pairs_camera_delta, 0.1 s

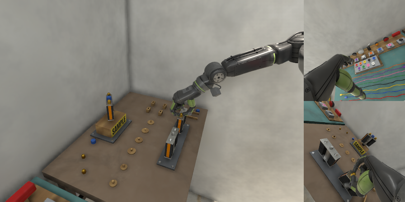R 120 62 739, -5 84 54, -100 -6 1, 2, tips 19 33 107, 21 56 109, 6 45 62, -10 43 56, -22 41 51. L -140 223 -57, -3 85 52, 99 10 -11, 96, tips 15 12 123, 21 -106 124, 4 -106 125, -13 -107 122, -28 -104 102. Base. Camera 547, 3 -85 -52

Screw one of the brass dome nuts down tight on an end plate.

R: position x=+0 y=+0 z=+0 rotation rx=+0.0 ry=+0.0 rz=-0.1 grip=-2 thumb thumb_x=+1 thumb_y=+6 thumb_z=-2 index index_x=-1 index_y=-8 index_z=-5 middle middle_x=+0 middle_y=+0 middle_z=+0 ring ring_x=+0 ring_y=-1 ring_z=+0 little little_x=+1 little_y=-1 little_z=+1 | L: position x=-1 y=+0 z=+0 | base forward=+0 left=+0 turn_left=+0.0
